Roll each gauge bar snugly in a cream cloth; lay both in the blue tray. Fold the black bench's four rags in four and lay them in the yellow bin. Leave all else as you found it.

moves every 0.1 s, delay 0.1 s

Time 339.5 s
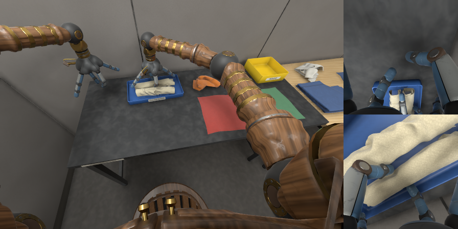C554 R470656430500600501463499593046t500467679i646500657m500532679r353500657e552579364 L391638408500600500420500560036t500528679i646500658m500472679r356500659e362539311 E490554

Rm500501500
R502500499
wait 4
Rm499502501
R501500499
hold
hold
Rm499502501
Rm498502501
hold
hold
R502496499
R502491499
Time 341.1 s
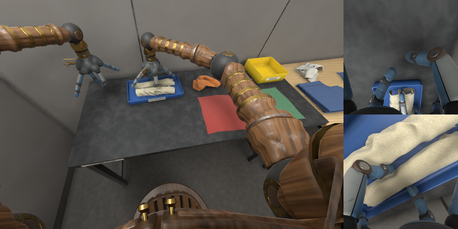C554 R470656430500600501463499593046t500467679i646500657m500533679r354500657e553579364 L391638408500600500420500560036t500528679i646500658m500472679r356500659e362539311 E490554

R501485498m500501500
R501480497m501499499
R504478497500498500500
R509479497500496500500
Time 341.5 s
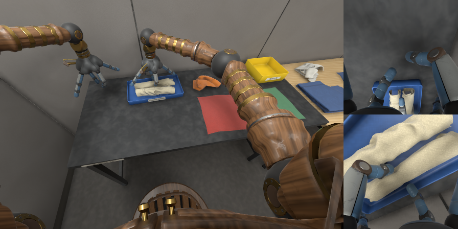C554 R470650429500600501463500593047t500467679i646500657m499534679r354500657e553576364 L391638408500600500420500560036t500528679i646500658m500472679r356500659e362539311 E490554

R516485496499493500500e510491501
R521490495499490500500e516495500
R523492496500488500500e517500500
R523494495500488500500e519499499
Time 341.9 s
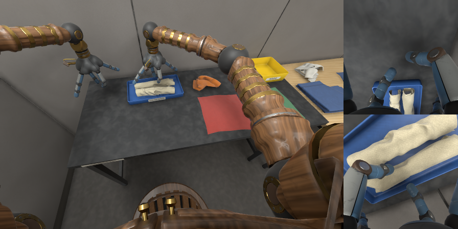C554 R476644428500600500453500588046t500467679i646500657m500533679r354500657e560573364 L391638408500600500420500560036t500528679i646500658m500472679r356500659e362539311 E490554

R523494495499489500500
R523494495499489500500
R522494495500489500500
R523495495500489500500
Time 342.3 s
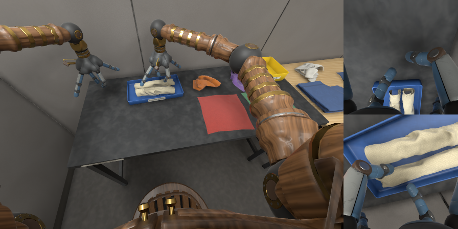C554 R486641426500600500438500578046t500467679i646500657m500533679r354500657e571572363 L391638408500600500420500560036t500528679i646500658m500472679r356500659e362539311 E490554

R523494495499488500500
R523494495499488500500
R522494496500489500500e514496498
R523494496500489500500
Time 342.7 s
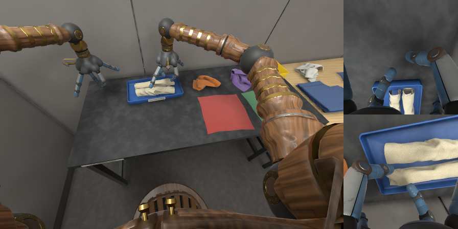C554 R495639424500600500425500566046t500467679i646500657m500533679r354500657e581572362 L391638408500600500420500560036t500528679i646500658m500472679r356500659e362539311 E490554

R523494495500489500500
R522494495500489500500
R522494495499489499500
R523494495499489499500
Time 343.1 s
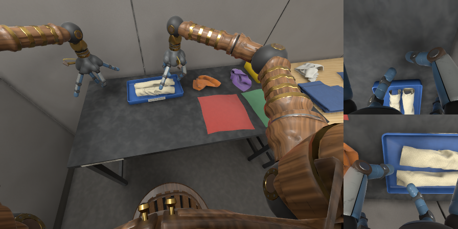C554 R506636422500600501413499550046t500467679i646500657m500533679r354500657e592570359 L391637408500600500420500560036t500528679i646500658m500472679r356500659e362539311 E490554

R522494495500488500500e515497495
R523494495500489500500e516497494
R523494495500489500500e514497495
R522495495499489500500
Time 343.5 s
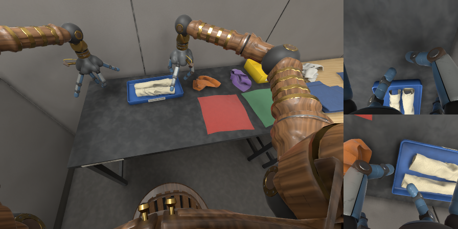C554 R516634420500600501406500533046t500467679i646500657m500533679r354500657e601569356 L391638408500600500420500560036t500528679i646500658m500472679r356500659e362540311 E490554

R522494495499489500500
R522494496500489500500
R519495496500490500500
R515496496500492500500
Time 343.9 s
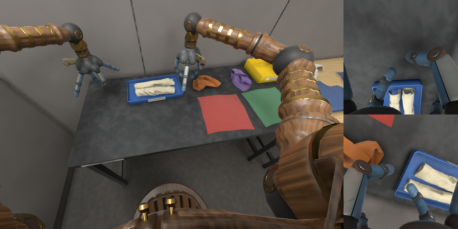C554 R526631419500600500401500516046t500467679i646500657m500533679r354500657e608568352 L391637408500600500420500560036t500528679i646500658m500472679r356500659e361539311 E490554

R511497497500495500500
R508498498500497499500
R504498498500498499500
hold
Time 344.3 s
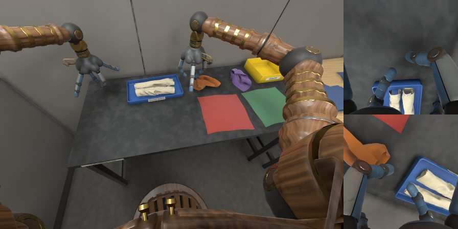C554 R530630418500600500400500509046t500467679i646500657m500533679r354500657e611568351 L391637409500600500420500560036t500528679i646500658m500472679r356500659e361539311 E490554

hold
hold
L503499499500499499500t500506500m500494500
L507498499500497499500t500512500m500488500
L510498499500495498500t500516500m500484500
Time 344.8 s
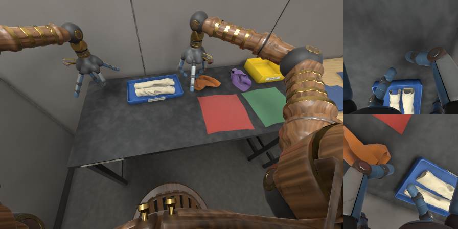C554 R530630418500600500400500508046t500467679i646500657m500533679r354500657e611568351 L392637409501600500419501559042t500531679i646500658m500469678r356500659e362539311 E490554

L512498499499494498500t500517500m500482500
L513498499499494497500t500517500m500482500
L515498500500494497500t500517500m500481500
L515498499500493497500t500515500m500484500
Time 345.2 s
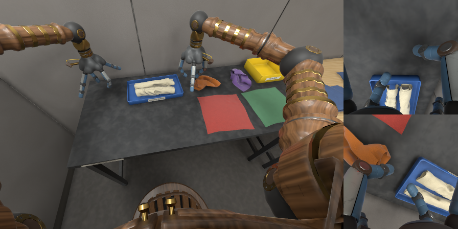C554 R530630418500600500400500508046t500467679i646500657m500533679r354500657e611567351 L396637409504600499415503553080t500550679i646500658m500451679r356500659e363539312 E490554

L515497499499493497500t500509500
L515497500499493496500
L515497500499493496500
L515498499499493497500
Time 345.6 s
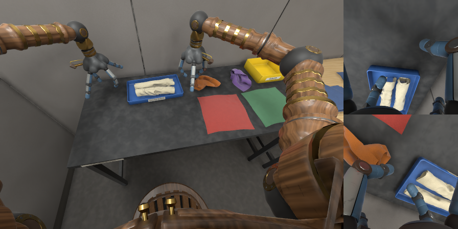C554 R530630418500600500400500508046t500467679i646500657m500533679r354500657e611568351 L403636409509600499410508543109t500564679i646500658m500436679r356500659e364540313 E490554

L515498499500493497500
L515498499500493497500
L514497499499493497500
L514497499499493496500
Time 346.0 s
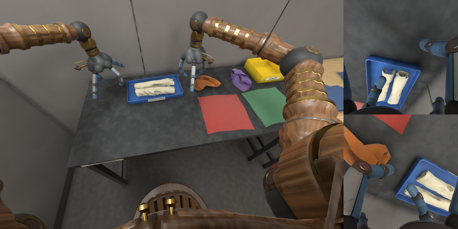C554 R530630418500600500400500508046t500467679i646500657m500533679r354500657e611567351 L410636409513599499406513533110t500564679i646500658m500436678r356500659e365540314 E490554

L515498500500493496500
L515498499500493497500
L515498499499493497500
L515498499499493497500
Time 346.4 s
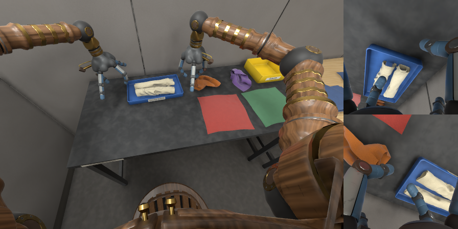C554 R530630418500600500400500508046t500467679i646500657m500533679r354500657e611567351 L418635409519598500404518520110t500564679i646500658m500436678r356500659e366540315 E490554

L515498499500493496500
L515497499500493496500
L514497499499493497500
L515497500499493497500
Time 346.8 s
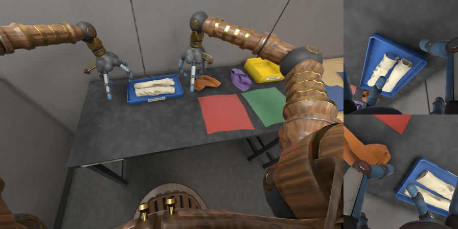C554 R530630418500600500400500508046t500467679i646500657m500533679r354500657e611568351 L423634409523597501403523511110t500564679i646500658m500436678r356500659e366540315 E490554

L515498499500493497500
L515498499500494496500
L515497499499494496500
L514498499499493497500
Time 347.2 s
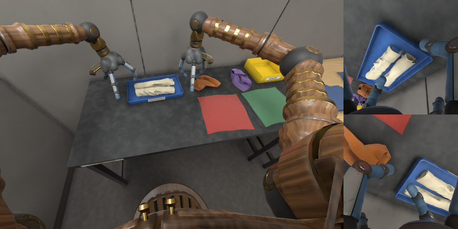C554 R530630418500600500400500508046t500467679i646500657m500533679r354500657e610567351 L430634409527596503404527500110t500564679i646500658m500436678r356500659e366539316 E490554

L515498499500493497500
L515499499500493496500
L514500499499493497500
L514502500500495498500
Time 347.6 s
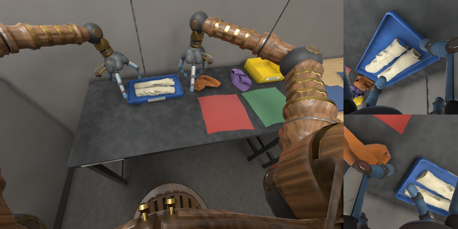C554 R530630418500600500400500508046t500467679i646500657m500533679r354500657e610567351 L437633410532595505406532489110t500564679i646500658m500436678r356500659e367539316 E490554

L514504500
L513506500500499499500
L513508500
L512509499
